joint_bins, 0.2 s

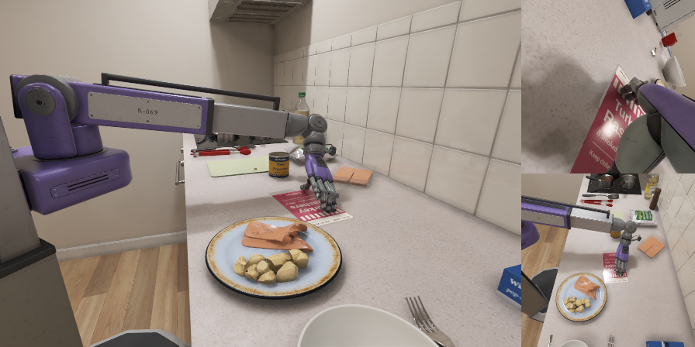R joints 46 81 191 -37 -95 81, 404 -524 -6, -21 23 -95, -67 -74 -3, 93, tips 19 -38 104, 21 131 99, 4 132 103, -13 133 99, -32 124 76. Torso joints 702. Camera -294 -743 324, 82 47 -32, 49 -87 -1

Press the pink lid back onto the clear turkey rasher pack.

126 127 114 135 115 151 255 127 128 128 128 128 128 128 128 128 128 128 128 128 128 128 128
